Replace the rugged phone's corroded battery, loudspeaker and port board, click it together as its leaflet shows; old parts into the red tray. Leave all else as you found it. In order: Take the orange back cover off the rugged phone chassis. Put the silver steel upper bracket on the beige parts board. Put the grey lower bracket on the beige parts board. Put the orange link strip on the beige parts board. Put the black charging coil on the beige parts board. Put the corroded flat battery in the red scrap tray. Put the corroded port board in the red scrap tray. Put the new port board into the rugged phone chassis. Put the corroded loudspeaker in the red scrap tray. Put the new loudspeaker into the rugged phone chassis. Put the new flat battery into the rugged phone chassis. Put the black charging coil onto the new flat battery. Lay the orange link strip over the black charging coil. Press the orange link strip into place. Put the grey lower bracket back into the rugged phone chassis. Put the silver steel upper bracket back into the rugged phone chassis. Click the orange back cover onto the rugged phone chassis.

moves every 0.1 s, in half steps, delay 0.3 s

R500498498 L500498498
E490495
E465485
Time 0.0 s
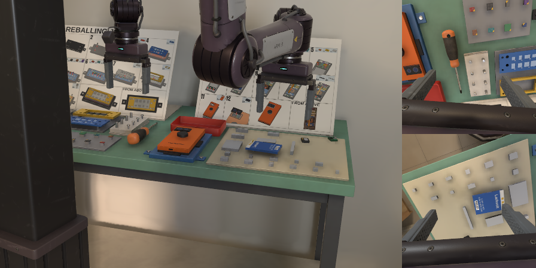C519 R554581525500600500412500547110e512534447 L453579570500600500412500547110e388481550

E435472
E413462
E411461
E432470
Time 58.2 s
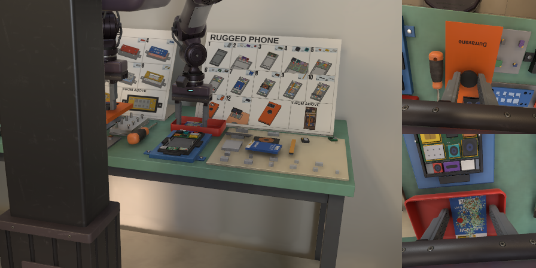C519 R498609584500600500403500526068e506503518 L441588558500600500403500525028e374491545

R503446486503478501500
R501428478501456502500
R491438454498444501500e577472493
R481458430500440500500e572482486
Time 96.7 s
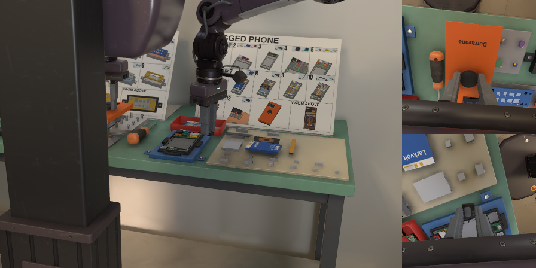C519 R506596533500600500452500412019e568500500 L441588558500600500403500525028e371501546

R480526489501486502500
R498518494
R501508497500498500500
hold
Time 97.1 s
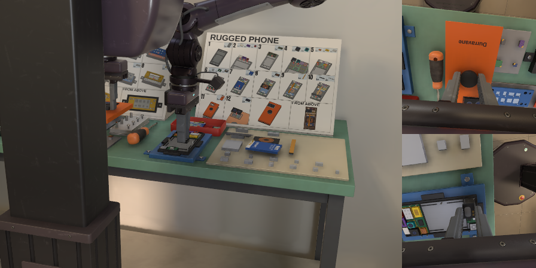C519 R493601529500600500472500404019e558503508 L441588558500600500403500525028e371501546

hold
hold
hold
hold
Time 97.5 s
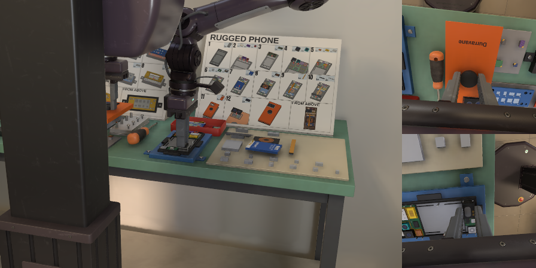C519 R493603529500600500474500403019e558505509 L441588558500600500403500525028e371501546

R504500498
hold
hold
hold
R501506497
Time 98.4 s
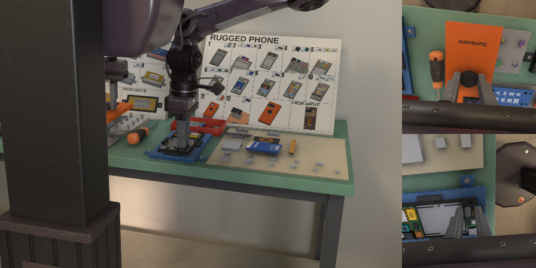C519 R493604529500600500474500403019e558505508 L441588558500600500403500525028e371501546

hold
hold
R501500497500500500510
R501500497500500500505
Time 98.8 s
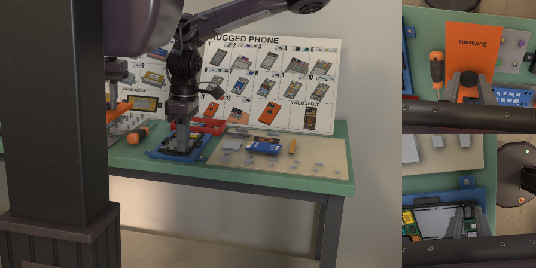C519 R493606528500600500474500403019e557506508 L441588558500600500403500525028e371501546

hold
hold
hold
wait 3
R499486498500500500540
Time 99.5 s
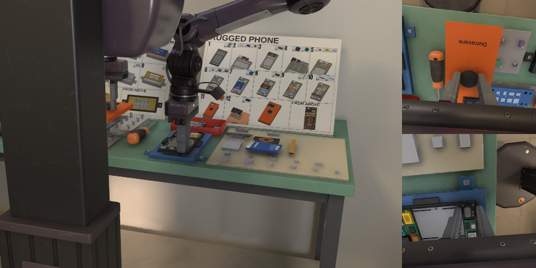C519 R493606528500600500474500403024e558506508 L441588558500600500403500525028e371501546

R502472499500500500540
R515456500502502499540
R531446502500504500540
R560456507500504500540
R585472511500504500534e554468453
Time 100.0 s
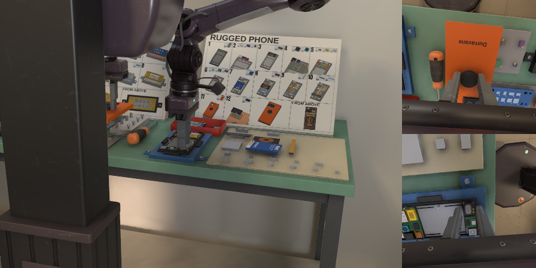C519 R494602529500600500474500403024e558505508 L441588558500600500403500525028e371501546

R597488513500506500500e555470446
R597496513
R599498512500504500500
R597498513500506500500
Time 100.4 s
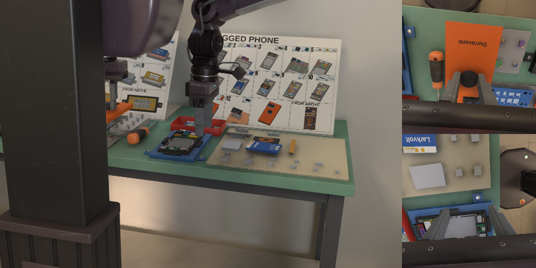C519 R509594531500600500471500404070e568498501 L441588558500600500403500525028e371501546

R594500512500506500500
R592500512500506500500
R581500511
R563502510501504497500
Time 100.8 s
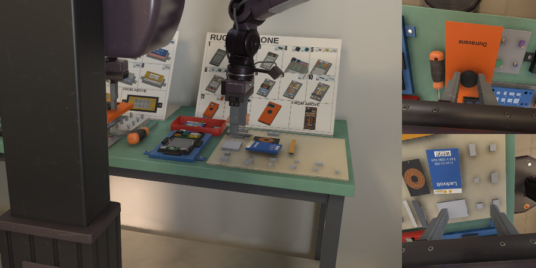C519 R530594534499600500467500406071e577495488 L441588558500600500403500525028e371501546

R542504506
R522506501
R509504501500500500500
R502500499
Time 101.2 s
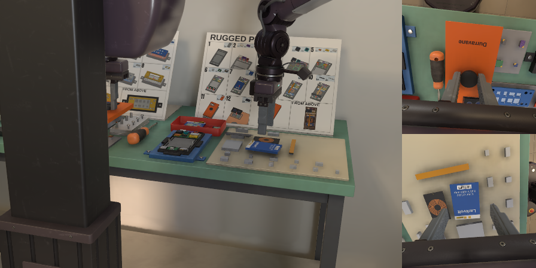C519 R547594537500600500464500407071e581494480 L441588558500600500403500525028e371501546

hold
hold
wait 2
R497498497
hold
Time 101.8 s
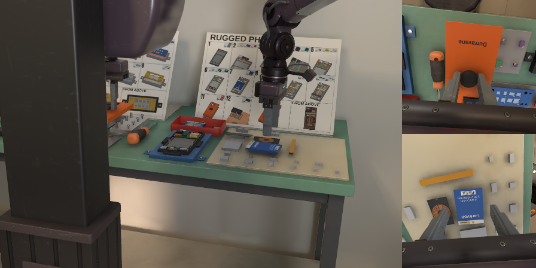C519 R549595537500600500464500407071e582494479 L441588558500600500403500525028e371501546

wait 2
R497518499e496502511
R497536499e492510517
R499542498e492514517
R499538498
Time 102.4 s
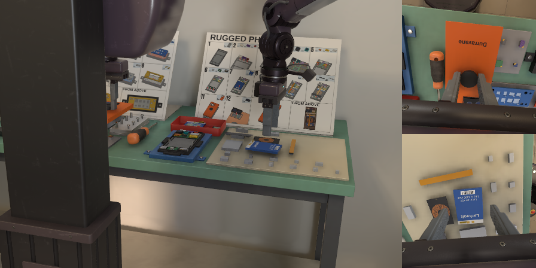C519 R549595537500600500464500407071e582494479 L441588558500600500403500525028e371501546

R499528498
R497518499
hold
R499500498
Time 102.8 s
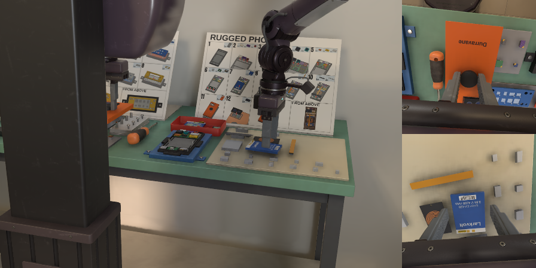C519 R549604537500600500464500407071e580496482 L441588558500600500403500525028e371501546

hold
hold
hold
R499498498500500500460
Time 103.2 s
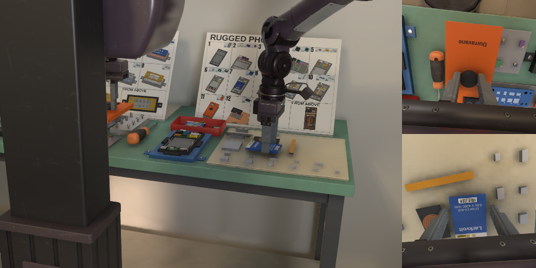C519 R549606537500600500464500407071e580498482 L441588558500600500403500525028e371501546

R499498498500500500460
R497498499500500500460
R497498499500500500460
R499498498500500500490
R499498498500500500490
R499492498500500500490
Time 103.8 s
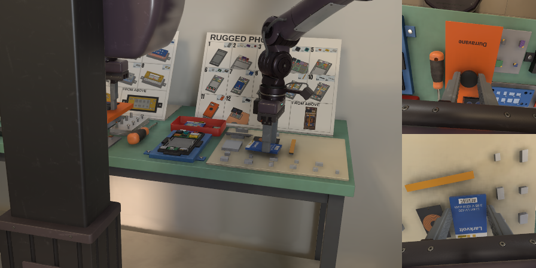C519 R549606537500600500464500407058e580498482 L441588558500600500403500525028e371501546

R499482498
R487468499502510499500
R467452499500528500500
R441454499500548500500
R414470502500562500500
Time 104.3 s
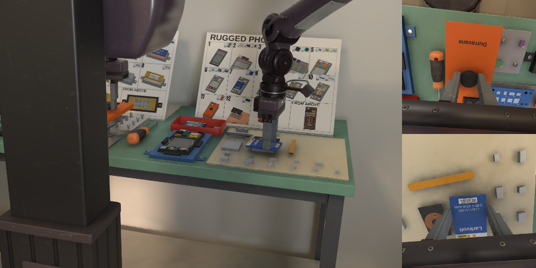C519 R549604537500600500463500407058e580497482 L441588558500600500403500525028e371501546

R398488505500568500500
R393496505500568500500e460518563
R392498503500570500500
R394498502500570500500e448514566
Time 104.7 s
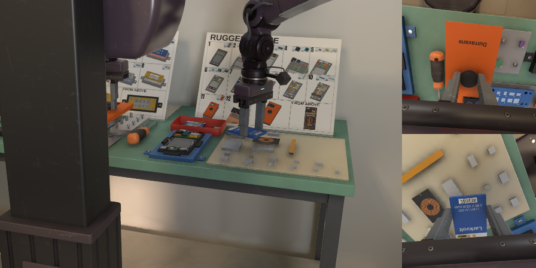C519 R534596538500600501430500428058e579497485 L441588557500600501403500525028e371501546

R397500503501570502500e440508567
R399500504501570502500e438516559
R408508503500564500500e437526551
R424518500500554500500
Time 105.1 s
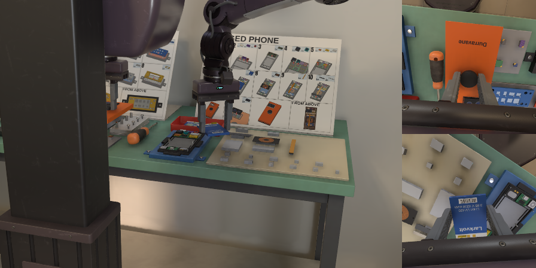C519 R511596539500600500404500473058e569501499 L441588558500600500403500525028e371501546

R450522500501540502500
R478524499501526502500
R497520497501514502500
hold
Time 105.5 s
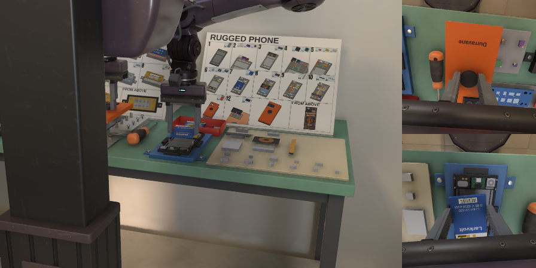C519 R492599540500600500401500517058e555505510 L441588558500600500403500525028e371501546

R504500498500500500500
hold
R499498498
hold
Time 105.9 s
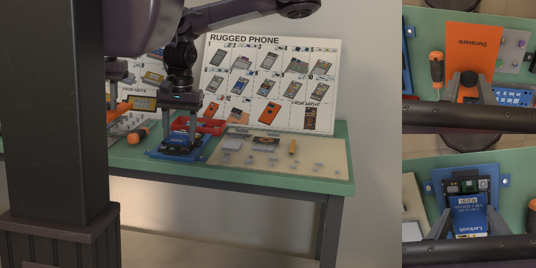C519 R491603540500600500403500526058e553509510 L441588558500600500403500525028e371501546

hold
hold
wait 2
R503500497
hold
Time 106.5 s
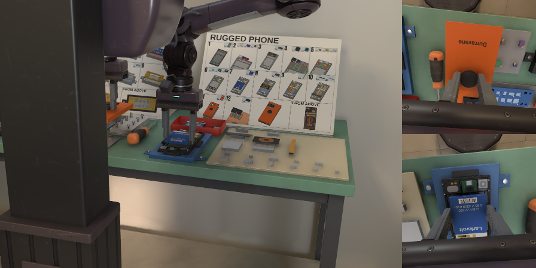C519 R490603540500600500403500526058e553509510 L441588558500600500403500525028e371501546

R501498497
hold
R499498498
R500506500
R500512500
R500514500
